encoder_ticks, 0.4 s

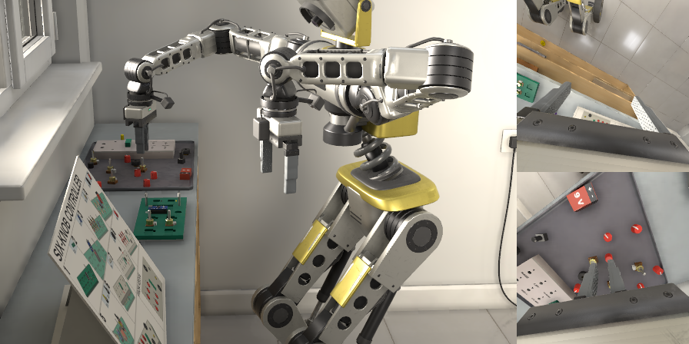R joints 102 69 -113 96 -87 78 -122, 434 -388 81, 0 1 -100, 54 84 1, 19. L joints -14 113 26 126 114 -86 43, 321 312 223, 0 0 -100, 0 100 0, 110. Torso joints 316. Base. Camera 830 1588 710, -33 -89 -33, -94 34 1
3212,2839,762,3145,1063,2932,662,19,1888,3329,2345,3479,3345,1073,2535,110,316,0,0,2048

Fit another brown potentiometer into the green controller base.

3186,2863,756,3113,1053,2908,609,19,1888,3329,2345,3479,3345,1074,2536,110,316,0,0,2048
